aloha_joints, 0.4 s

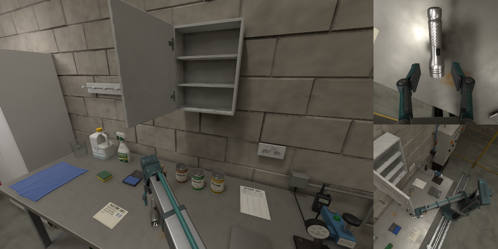R joints -51 101 155 143 0 -101 14, 514 579 100, 0 0 -100, 60 -80 0, 56. Torso joints 591. Base. Head 22 19. Camera 42 204 723, 88 35 -33, 37 -93 0
[-0.895, 1.766, 0.155, 0.143, 0.000, -1.770, 0.247, 0.59, 0.591, 0.000, 0.000, 0.000, 0.378, 0.339]

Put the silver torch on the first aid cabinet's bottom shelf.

[-0.886, 1.673, 0.163, 0.151, -0.002, -1.674, 0.233, 0.48, 0.591, 0.000, 0.000, 0.000, 0.381, 0.338]
